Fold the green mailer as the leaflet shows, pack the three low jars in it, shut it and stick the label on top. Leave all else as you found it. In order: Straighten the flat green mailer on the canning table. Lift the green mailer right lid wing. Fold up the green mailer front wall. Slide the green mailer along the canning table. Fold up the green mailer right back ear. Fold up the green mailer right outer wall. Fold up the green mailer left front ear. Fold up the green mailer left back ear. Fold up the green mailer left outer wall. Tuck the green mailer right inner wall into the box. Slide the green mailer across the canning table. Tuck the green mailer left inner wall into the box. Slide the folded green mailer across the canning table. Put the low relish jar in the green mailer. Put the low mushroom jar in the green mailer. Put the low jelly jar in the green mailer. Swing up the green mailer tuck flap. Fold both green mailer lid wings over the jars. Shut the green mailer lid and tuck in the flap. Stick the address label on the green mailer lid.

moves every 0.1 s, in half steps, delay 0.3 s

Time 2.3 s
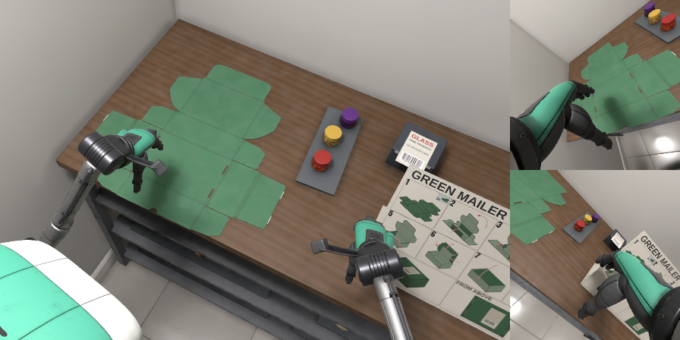C558 R570737342500600500532500595096t515488623i521606624m504606625r487607622l472604602e561673238 L459736392499600500469499405096t515512623i521394624m504394625r487393622l472396602e397748338

B503483478
hold
hold
hold
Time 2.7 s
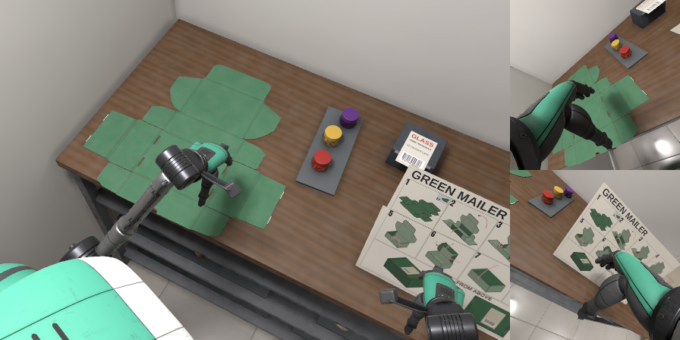C558 R595738319499600501545500589096t515488623i521606624m504606625r487607622l472604602e572673215 L493735384498600500455500410096t515512623i521394624m504394625r487393622l472396602e426747340

hold
hold
hold
hold
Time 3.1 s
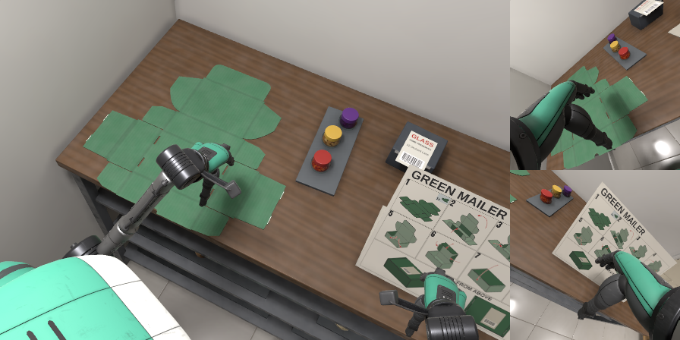C558 R594736319500600500545500589096t515488623i521606624m504606625r487607622l472604602e573673214 L492735385499600500455500411096t515512623i521394624m504394625r487393622l472396602e428747340

hold
hold
hold
R477516533498496495500t500505501i500495501m500495500r500495500l500497502 L474514528t500495501i500505501m500505500r500505500l500503502e460498517
